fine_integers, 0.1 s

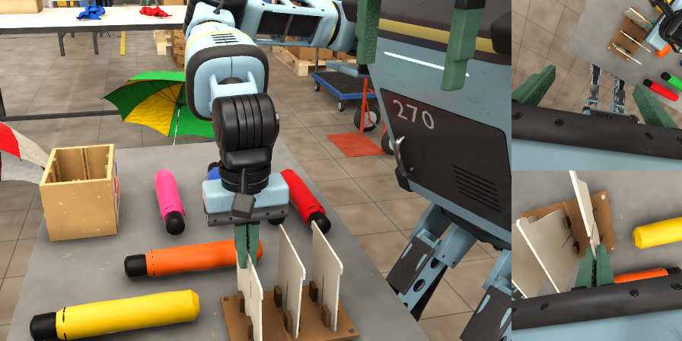R 486 14 124, -2 1 -100, 96 -29 -2, 2. L 393 180 430, 0 0 -100, 0 -100 0, 110. Base. Camera 784 550 548, -46 -78 -42, -87 50 1
48590,1413,12410,-25141,-18550,228,203,39279,18022,43003,31402,17,-28,11000,0,0,0

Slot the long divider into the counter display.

48589,1413,12660,-25135,-18557,201,0,39291,18011,43007,31402,16,-27,11000,-19,3,-2
